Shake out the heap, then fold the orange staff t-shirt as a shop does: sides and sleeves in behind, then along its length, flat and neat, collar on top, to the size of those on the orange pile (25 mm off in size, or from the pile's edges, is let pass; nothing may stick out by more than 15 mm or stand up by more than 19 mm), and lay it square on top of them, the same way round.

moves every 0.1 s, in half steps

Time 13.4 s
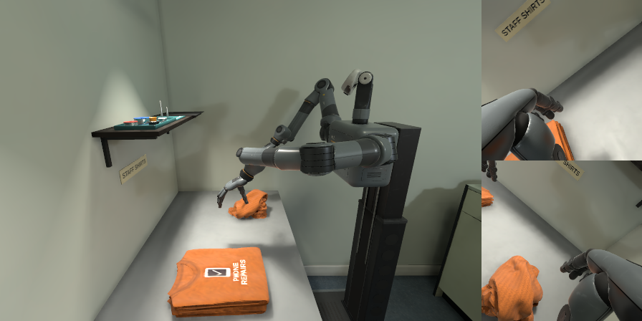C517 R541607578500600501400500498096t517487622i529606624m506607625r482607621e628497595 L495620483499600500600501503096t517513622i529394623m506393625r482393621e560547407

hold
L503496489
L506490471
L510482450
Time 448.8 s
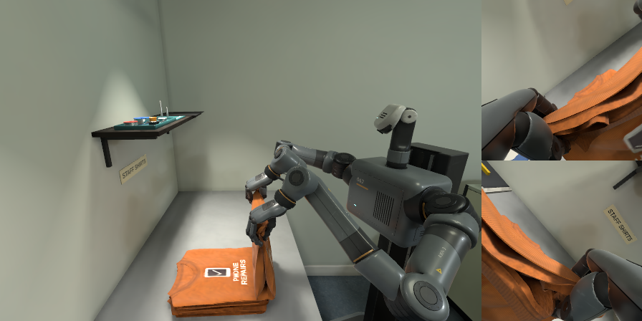C517 R517608453500598521400499502002t517534625i524554626m506550626r487547621e560573531 L520608399500600500600500505003t516460622i525441625m506440624r487446621e598609345

R473512497499500491500 L474512499499500491500
R476510498500500493500 L476510498500500493500
R481508499501500495500 L481508499501500495500
R487504501 L486504499501500497500
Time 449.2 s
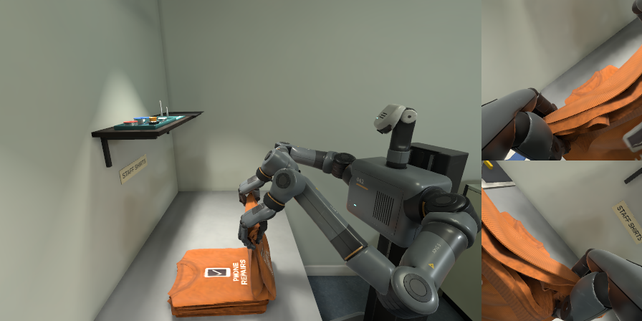C517 R512610453506597522400505502002t517534625i524554626m506550626r487547621e559574529 L515610399506600500600494505003t516460622i525441625m506440624r487446621e595607348

R493500500499500498500
L500500500500500500500
hold
hold
hold
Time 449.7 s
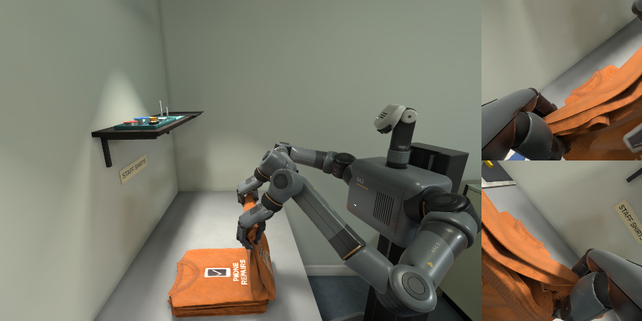C517 R511610453507597521400506502002t517534625i524554626m506550626r487547621e559574529 L514610399507600500600493505003t516460622i525441625m506440624r487446621e595607349

hold
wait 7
R493502500 L493500500501500497500
R485504497501500497500 L483502498500500496500
R477506497500500493500 L477506500499500494500
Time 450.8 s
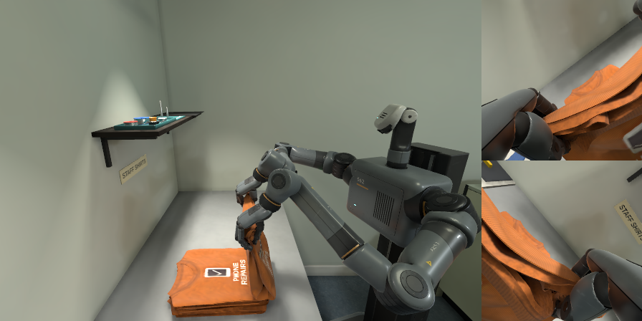C517 R510611452507597522400507502002t517534625i524554626m506550626r487547621e558575528 L512611398508600500600492505003t516460622i525441625m506440624r487446621e594606350

R471508498500500493500 L472508500500500493500
R469508499500500493500 L471510498500500493500
R472510500500500493500 L471510498500500493500
R474510499500500493500 L471510498500500493500
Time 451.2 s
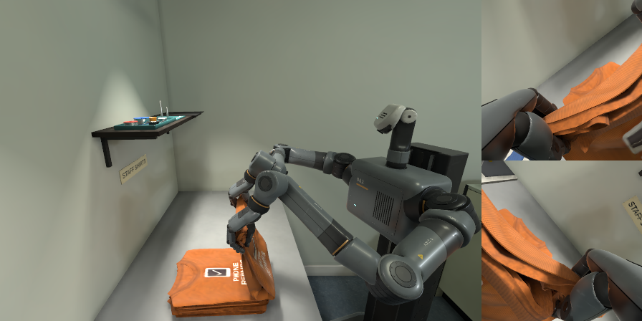C517 R503613452513597522401513502002t517534625i524554626m506550626r487547621e556576525 L506613398514599501599486505003t516460622i525441624m506440624r487446621e590603354

R473510497500500493500e493498483 L471510498501500495500
R471512498501500495500 L471512498501500495500
R472512500501500495500t501519494 L473512497500500493500
R476514498500500493500t501517495 L474512499500500493500
